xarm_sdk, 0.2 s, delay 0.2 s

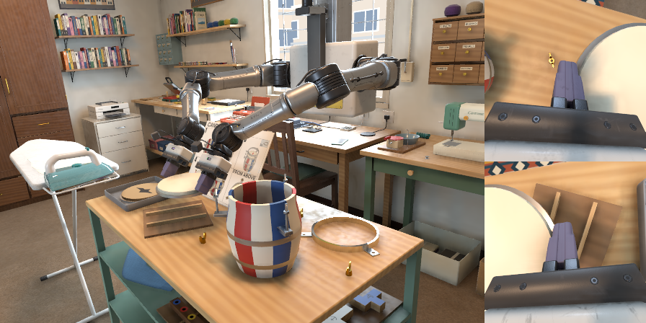R 693 -193 159, 64 -4 -77, -5 -100 1, 0. L 702 13 158, 64 -2 -77, -4 -100 -1, 0. Base. Camera 1288 839 536, -65 -71 -29, -72 69 -7
right.set_servo_cartesian([693.0, -193.2, 158.7, 179.6, -39.9, -2.5])
right.set_gripper_position(0)
left.set_servo_cartesian([701.9, 13.0, 158.4, -179.2, -40.1, -2.5])
left.set_gripper_position(0)
base.move(0.0, 0.0, 0.0)

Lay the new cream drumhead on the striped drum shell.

right.set_servo_cartesian([695.6, -118.3, 233.2, 180.4, -40.0, -0.4])
left.set_servo_cartesian([696.5, 81.1, 231.9, -180.2, -39.9, 0.1])
base.move(0.0, -0.2, 0.0)
